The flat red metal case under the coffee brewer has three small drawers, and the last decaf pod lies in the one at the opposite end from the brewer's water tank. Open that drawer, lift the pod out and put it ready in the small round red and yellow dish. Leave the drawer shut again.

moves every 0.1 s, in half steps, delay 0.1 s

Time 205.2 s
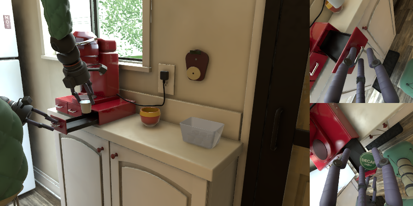C515 R439557477516588545567524430053e432437393 L401584472587547517512512401027e327478494

R624496448503510497500
R624496450503510497500
R624496450505510497500
R624496450505510497500
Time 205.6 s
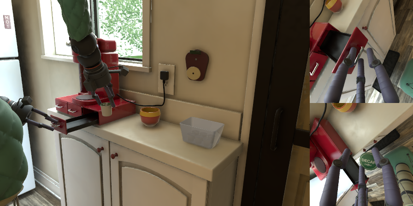C515 R460557469519586546563525427053e439437385 L401584472587547517512512401027e327478494

R624496448505508495500
R624496450505508495500
R622496450503510497500
R622496450503510497500
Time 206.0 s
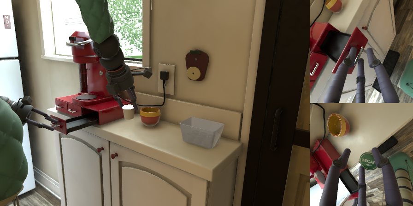C515 R482557461523584548560526425053e446438379 L401584472587547517512512401027e327478494

R622496450505510497500
R624496448505510497500
R624496450505510497500
R622496450505510497500
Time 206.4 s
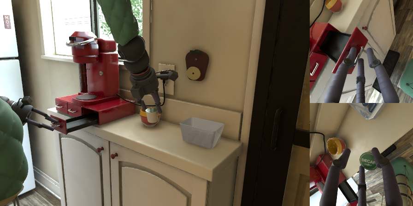C515 R500557453527583549557528422053e454439376 L401584472587547517512512401027e327478494

R622496450505508497500
R622496450505508495500
R622496450503510497500
R620496451503510497500
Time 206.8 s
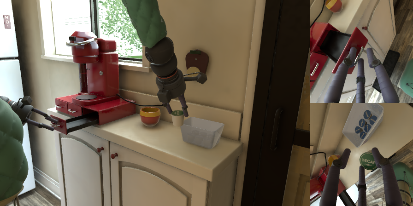C515 R522557445530581550553530421053e465441374 L401584472587547517512512402027e327478494

R616496452503508497500
R609500455503506497500
R588502464
R562504474
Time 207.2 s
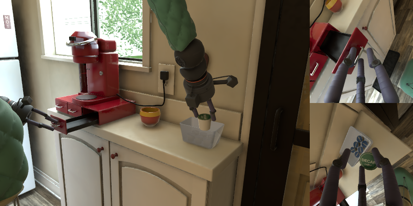C515 R543557437534580550550531419053e475444372 L401584472587547517512512402027e327478494

R533500484
R513498493
hold
hold
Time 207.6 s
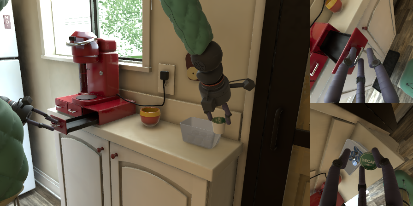C515 R553558433534579551549531418053e479447371 L402584472587547517512512402027e327478494

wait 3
R494496501
hold
R494496501
hold
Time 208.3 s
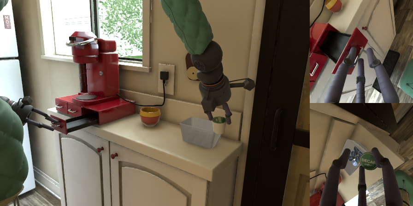C515 R553558433535579551549531418053e479447371 L402584472587547517512512402027e327478494

hold
hold
R483492516500496500500
R467486534500490500500
R446480559500484498500
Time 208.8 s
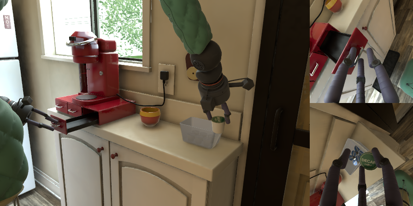C515 R553558433535579551549531419053e479447371 L402584472587547517512512402027e327478494

R431476575500480498500
R421476587502474500500
R417480594500472500500
R417486596500470502500
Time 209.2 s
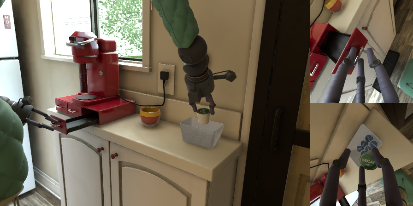C515 R541555447528579555559530426053e476444376 L402584472587547517512512401027e327478494

R420490600500470500500
R420496600502470500500
R420500602502470500500
R422502601502468500500
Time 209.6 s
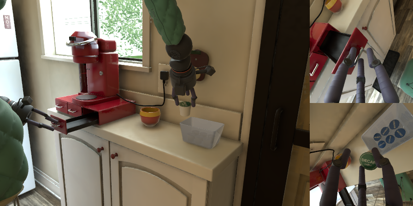C515 R527554464518579559572530437053e474443383 L402584472587547517512512401027e327478494

R424504601500468500500
R424504601500468500500
R425504603500470500500
R425504603500470500500
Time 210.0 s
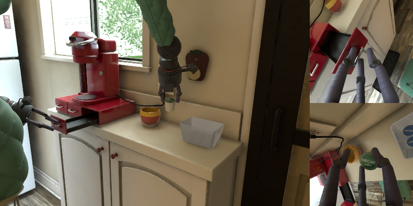C515 R515555482507579561582530452053e473445393 L402584472587547517512512401027e327478494

R424504601502470500500
R427506596502474500500
R433508587502480502500
R446508569500488500500
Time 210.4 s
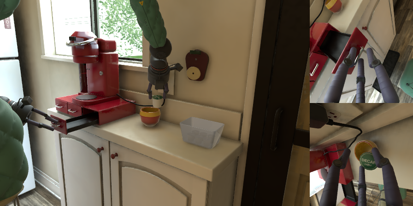C515 R503556498497579561589530465053e471449405 L402584472587547517512512401027e327478494

R461506548500494500500
R477502526
hold
hold
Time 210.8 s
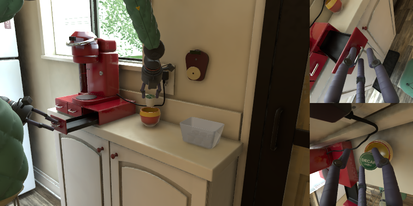C515 R496558508494579561590530470053e469452412 L401584472587547517512512401027e327478494

hold
hold
hold
R501496496
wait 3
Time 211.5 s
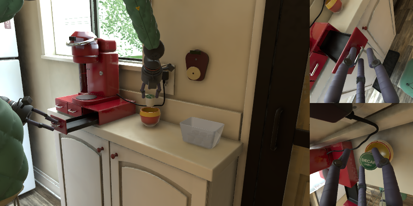C515 R496558508494579561590531470053e469452412 L401584472587547517512512401027e327478494

hold
R500520498
R500542500
R500564500
R500568500
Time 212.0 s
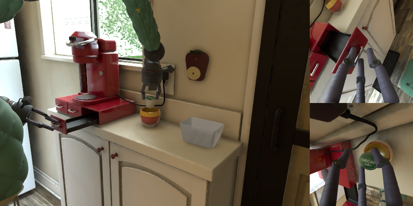C515 R496560508494579561590530470053e470454413 L401584472587547517512512401027e327478494

R502558500
R498546500
R498532502
R497522505500500500510
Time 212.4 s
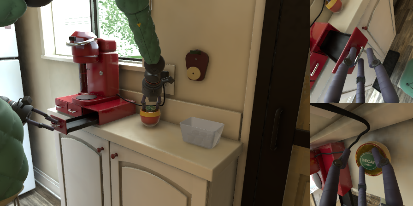C515 R496572508494579561590531470053e472462415 L401584472587547517512512402027e327478494

R499510504502500500506
hold
R498500498500500500500
hold
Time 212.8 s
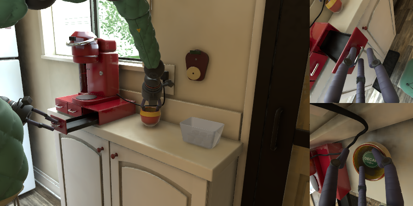C515 R496575509494579561590531470059e472464417 L401584472587547517512512401027e327478494

hold
hold
hold
hold
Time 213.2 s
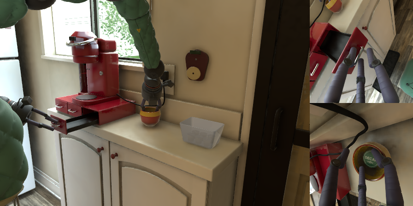C515 R496575509494579561590531470058e472464417 L401584472587547517512512402027e327478494

hold
R500498498500500500490 L513498513
L528498533
L546498557
L559498573
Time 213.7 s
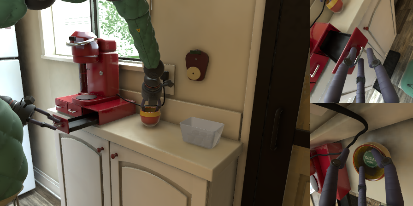C515 R496575509494579561590530470058e472465417 L404584475587547516512512401027e328477495

R500498498 L565498582
L568498585
L568496585502500500500
R499492496 L563496580
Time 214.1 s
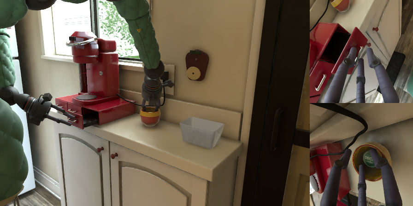C515 R496575509494579561590531470049e472465417 L413585487587547516512512401027e337474496

R500478490 L551496564
R499460478 L537496547
R502438463 L523496530
R503422448500500500520 L512496518
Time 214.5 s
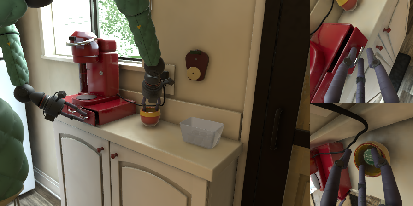C515 R496572507494579561590531470049e472462415 L423585499587547516511513401026e343473497

R506416427 L507496511
R507416412500500500539 L504498507
R507420404 L503498505
R506426407500500502540 L503498505
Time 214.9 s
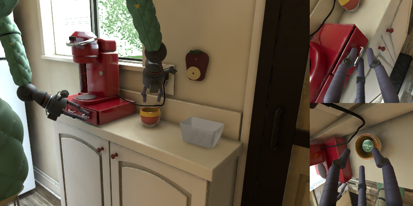C515 R498558495494579561590530470061e471449405 L425584501587547516512513401026e344473497

R505440423500498502526
R504456444 L503498503
R501476469 L501498504
L503498505
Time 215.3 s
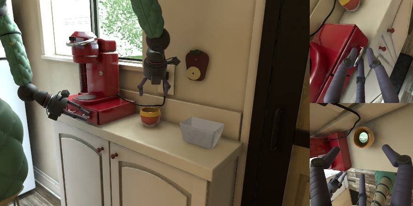C515 R499548483493578562590531470095e469440393 L425584501587547516512513402026e344473498

hold
R500496498 L501498504
L501498504
hold
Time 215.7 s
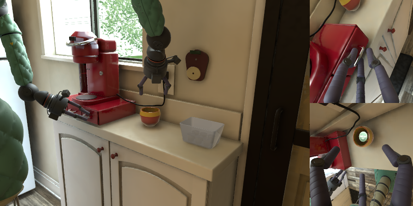C515 R499548482493579561590531470095e468439392 L425584502587547516512513401026e345473498

hold
hold
hold
hold
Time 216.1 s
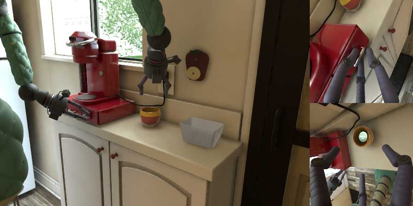C515 R499548482493579561590531470095e468439392 L426584502587547516512513401026e345473498

R496498501
hold
hold
hold
